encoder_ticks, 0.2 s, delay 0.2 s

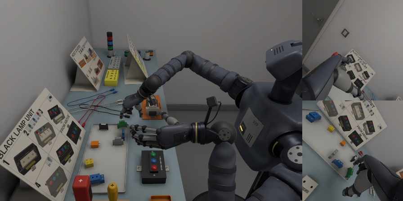R joints 104 48 -104 103 64 -67 52, 600 -229 109, 0 -17 -99, 99 12 -2, 58, tips 15 -3 125, 15 97 125, 7 44 74, -10 40 66, -21 39 60. L joints 53 27 -23 136 21 -92 121, 533 112 349, 63 -76 -17, -76 -64 4, 96, tips 15 12 123, 21 -106 124, 4 -106 125, -13 -107 122, -28 -104 102. Torso joints 601. Base. Camera 566 624 753, -6 -84 -54, -100 4 5
3235,2599,859,3225,2778,1282,2635,58,15,-3,125,15,97,125,7,44,74,-10,40,66,-21,39,60,2648,2360,1785,3601,2291,1001,3420,96,15,12,123,21,-106,124,4,-106,125,-13,-107,122,-28,-104,102,601,0,0,2048

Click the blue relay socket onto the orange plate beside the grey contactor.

3171,2470,904,3081,2836,1370,2648,58,15,-4,124,15,97,125,7,44,74,-10,40,67,-21,39,60,2647,2360,1786,3601,2291,1003,3419,96,15,12,123,21,-106,124,4,-106,125,-13,-107,122,-28,-104,102,601,0,0,2048
